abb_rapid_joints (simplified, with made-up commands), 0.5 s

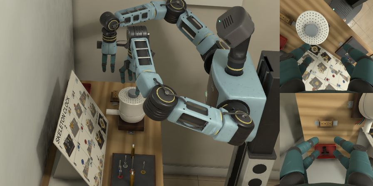R joints -55 134 56 84 -66 86 120, 528 -290 175, 0 0 -100, 0 100 0, 34, tips 18 -25 131, 19 25 131, -19 25 131, -19 -25 131. L joints 107 5 -78 81 -74 105 -152, 416 -47 254, -1 0 -100, -62 78 0, 74, tips 19 45 131, 19 -45 131, -19 -46 131, -19 45 131. Torso joints 671. Base. Camera 446 1311 1214, -3 -81 -59, -100 0 6
T_ROB_R: MoveAbsJ [-54.8,133.7,56.3,83.9,-65.9,86.3,119.9], v10, fine, tool0;
T_ROB_R: g_MoveTo 33.7;
T_ROB_R: Set_thumb [18.2,-24.8,131.3];
T_ROB_R: Set_index [18.6,25.1,131.4];
T_ROB_R: Set_middle [-18.6,24.8,130.9];
T_ROB_R: Set_ring [-18.6,-24.9,130.8];
T_ROB_L: MoveAbsJ [107.3,5.4,-78.2,80.5,-74.4,105.5,-152.4], v10, fine, tool0;
T_ROB_L: g_MoveTo 74.4;
T_ROB_L: Set_thumb [18.7,45.5,131.0];
T_ROB_L: Set_index [18.6,-45.2,131.4];
T_ROB_L: Set_middle [-18.6,-45.6,130.9];
T_ROB_L: Set_ring [-18.6,45.3,131.1];
Set_torso [671.3];
Set_base [0.0,0.0,0.0];

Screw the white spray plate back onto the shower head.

Stop;
